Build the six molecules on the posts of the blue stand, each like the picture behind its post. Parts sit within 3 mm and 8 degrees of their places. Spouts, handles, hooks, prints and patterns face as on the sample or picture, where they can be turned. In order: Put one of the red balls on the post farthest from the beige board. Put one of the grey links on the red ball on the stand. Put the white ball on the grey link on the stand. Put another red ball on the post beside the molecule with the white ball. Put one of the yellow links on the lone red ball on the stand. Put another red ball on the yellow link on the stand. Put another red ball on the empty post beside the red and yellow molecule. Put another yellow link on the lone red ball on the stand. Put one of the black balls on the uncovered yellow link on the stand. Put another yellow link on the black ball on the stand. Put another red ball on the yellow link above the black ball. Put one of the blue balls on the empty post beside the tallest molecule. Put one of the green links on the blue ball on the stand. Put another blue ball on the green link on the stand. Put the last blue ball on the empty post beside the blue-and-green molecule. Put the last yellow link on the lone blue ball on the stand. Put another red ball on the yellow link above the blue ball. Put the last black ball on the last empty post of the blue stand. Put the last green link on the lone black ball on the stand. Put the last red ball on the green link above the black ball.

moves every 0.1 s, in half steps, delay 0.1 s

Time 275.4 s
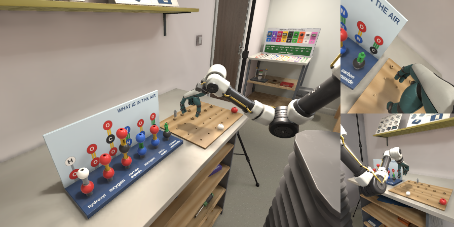C528 R520598445500600500422500563057t515513624i524584626m506585625r490540566l479539559e604587401

R559504542502540499500t500502500i500497500m500496500
R555504538502540499500t500505499i500496499m500496499r500500499
R552502535502540499500t500499500i500497500m500497500r500501500
R551502533500540500500t500506500i500497500m500497500r500500499
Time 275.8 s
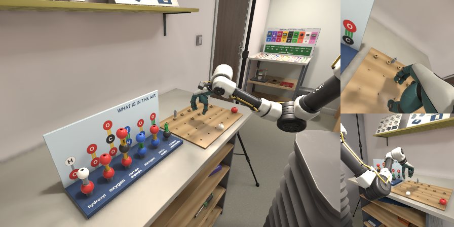C528 R533600455500600500444500583045t515518624i524578625m506578625r490540566l479539559e614585407

R548502533500540500500t500497500i500501500m500501500r500500501
R545504533500540500500t500498500
R544504531500540500500i500501500m500501500
R543502530502540499500
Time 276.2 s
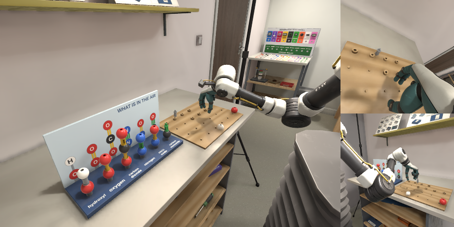C528 R542601461499600500465500594046t515517624i524578625m506578625r490540566l479539559e621583411

R543502530500540497500
R543502530500538500500
R543502530500538500500
R543502530500540500500
